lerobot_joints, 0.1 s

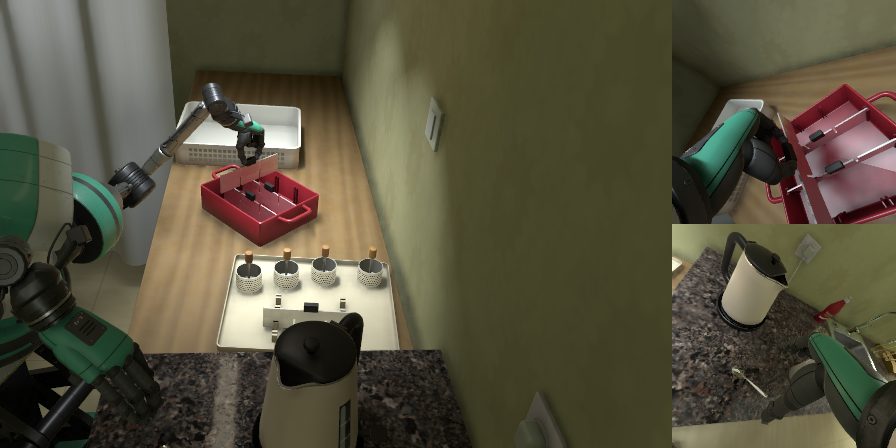R joints 136 59 -67 105 -91 105 -135, 500 -238 310, 0 0 -100, 100 0 0, 96, tips 15 -12 123, 21 106 124, 4 106 125, -13 107 122, -28 104 102. L joints -14 62 84 106 46 -110 30, 304 674 160, 1 1 -100, -43 -90 -1, 17, tips 15 -24 124, 15 -66 126, 7 -45 63, -10 -43 56, -22 -41 51. Torso joints 105. Base. Camera 880 -678 960, -19 80 -56, 96 28 8
{"right_j1.pos": 136.1, "right_j2.pos": 58.7, "right_j3.pos": -67.2, "right_j4.pos": 105.1, "right_j5.pos": -91.2, "right_j6.pos": 105.5, "right_j7.pos": -134.8, "right_grip.pos": 100, "right_thumb_x.pos": 14.9, "right_thumb_y.pos": -12.0, "right_thumb_z.pos": 123.1, "right_index_x.pos": 21.1, "right_index_y.pos": 105.7, "right_index_z.pos": 124.2, "right_middle_x.pos": 3.9, "right_middle_y.pos": 106.3, "right_middle_z.pos": 125.3, "right_ring_x.pos": -12.5, "right_ring_y.pos": 106.7, "right_ring_z.pos": 121.6, "right_little_x.pos": -28.2, "right_little_y.pos": 104.4, "right_little_z.pos": 102.2, "left_j1.pos": -14.4, "left_j2.pos": 62.5, "left_j3.pos": 84.5, "left_j4.pos": 106.4, "left_j5.pos": 45.7, "left_j6.pos": -110.0, "left_j7.pos": 30.4, "left_grip.pos": 18, "left_thumb_x.pos": 14.7, "left_thumb_y.pos": -23.6, "left_thumb_z.pos": 124.0, "left_index_x.pos": 15.0, "left_index_y.pos": -66.3, "left_index_z.pos": 125.5, "left_middle_x.pos": 6.8, "left_middle_y.pos": -45.5, "left_middle_z.pos": 62.5, "left_ring_x.pos": -10.1, "left_ring_y.pos": -43.2, "left_ring_z.pos": 56.2, "left_little_x.pos": -21.7, "left_little_y.pos": -41.5, "left_little_z.pos": 50.9, "t1.pos": 104.5, "forward.pos": 0.0, "left.pos": 0.0, "turn_left.pos": 0.0}

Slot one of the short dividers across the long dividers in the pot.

{"right_j1.pos": 136.1, "right_j2.pos": 58.8, "right_j3.pos": -67.2, "right_j4.pos": 105.2, "right_j5.pos": -91.2, "right_j6.pos": 105.4, "right_j7.pos": -134.9, "right_grip.pos": 100, "right_thumb_x.pos": 14.9, "right_thumb_y.pos": -12.0, "right_thumb_z.pos": 123.1, "right_index_x.pos": 21.1, "right_index_y.pos": 105.6, "right_index_z.pos": 124.2, "right_middle_x.pos": 3.9, "right_middle_y.pos": 106.3, "right_middle_z.pos": 125.3, "right_ring_x.pos": -12.6, "right_ring_y.pos": 106.7, "right_ring_z.pos": 121.6, "right_little_x.pos": -28.2, "right_little_y.pos": 104.3, "right_little_z.pos": 102.2, "left_j1.pos": -14.4, "left_j2.pos": 62.5, "left_j3.pos": 84.3, "left_j4.pos": 106.6, "left_j5.pos": 45.7, "left_j6.pos": -110.0, "left_j7.pos": 30.7, "left_grip.pos": 3, "left_thumb_x.pos": 15.2, "left_thumb_y.pos": -32.0, "left_thumb_z.pos": 122.4, "left_index_x.pos": 16.0, "left_index_y.pos": -58.2, "left_index_z.pos": 123.5, "left_middle_x.pos": 6.8, "left_middle_y.pos": -44.8, "left_middle_z.pos": 63.2, "left_ring_x.pos": -10.2, "left_ring_y.pos": -43.4, "left_ring_z.pos": 56.2, "left_little_x.pos": -21.0, "left_little_y.pos": -41.0, "left_little_z.pos": 51.4, "t1.pos": 104.5, "forward.pos": 0.1, "left.pos": 0.0, "turn_left.pos": 0.0}
